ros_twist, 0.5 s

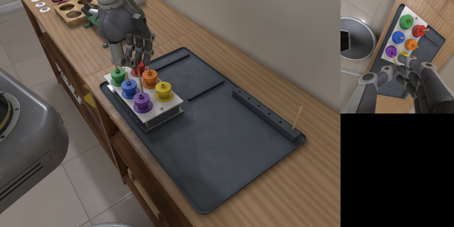R 455 81 246, 20 3 -98, 97 16 21, 2, tips 0 -12 176, 30 9 177, 0 13 179, -30 9 177. Camera 50 -412 690, 50 47 -73, 63 -77 -6

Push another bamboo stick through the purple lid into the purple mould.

twist: {linear: {x: -0.004, y: 0.007, z: -0.005}, angular: {x: 0.00, y: 0.00, z: 0.00}}
gripper: {position: 0.000}
thumb: {thumb_x: 0.000, thumb_y: 0.000, thumb_z: 0.000}
index: {index_x: 0.000, index_y: 0.000, index_z: 0.000}
middle: {middle_x: 0.000, middle_y: 0.000, middle_z: 0.000}
ring: {ring_x: 0.000, ring_y: 0.000, ring_z: 0.000}
